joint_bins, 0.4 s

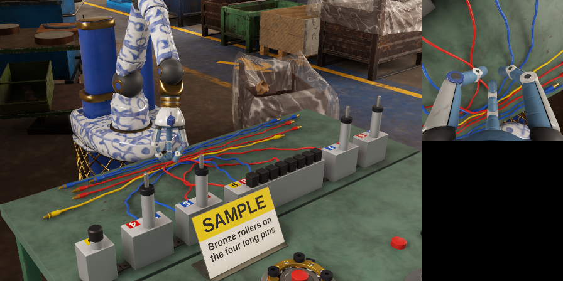R joints -20 17 -33 115 0 36 141, 501 -114 113, 22 -21 -95, -87 -49 -9, 23, tips 0 -20 147, 17 10 147, -17 10 146. Torso joints 505. Base. Camera 1652 -839 764, -73 56 -40, 61 79 -1

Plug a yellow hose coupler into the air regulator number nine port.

147 134 116 135 125 132 154 42 128 128 128 128 128 128 128 128 128 128 128 128 128
